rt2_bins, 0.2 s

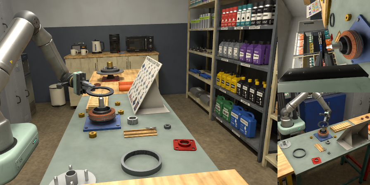R 358 342 990, 70 -70 -13, -8 9 -99, 7. Base. Camera 474 -727 1247, 10 96 -26, 99 -11 -3

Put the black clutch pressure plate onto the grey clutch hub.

0 128 128 105 128 128 129 254 128 128 128
